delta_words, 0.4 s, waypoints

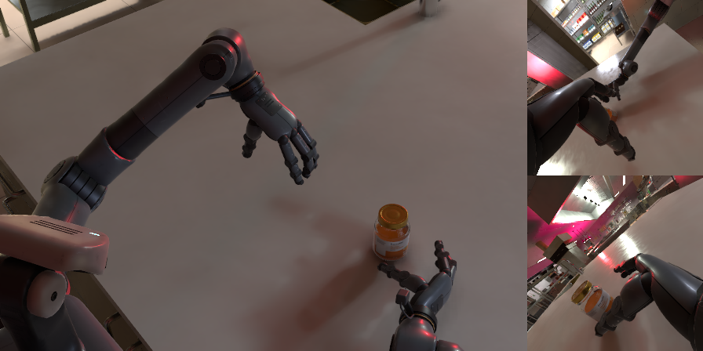R 228 1087 917, -33 18 93, 94 1 33, 96, tips 17 -13 122, 29 106 123, 6 107 125, -18 107 121. L -27 880 980, 0 100 0, -83 0 56, 96, tips 17 13 122, 29 -106 123, 6 -107 125, -18 -107 121. Camera 1153, -4 68 73, 100 5 0

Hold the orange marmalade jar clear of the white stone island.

R left 7 down 3 away 22 tipaway 0 close 1t500502501i500498501m500497500r500497500 L away 1 cw 7
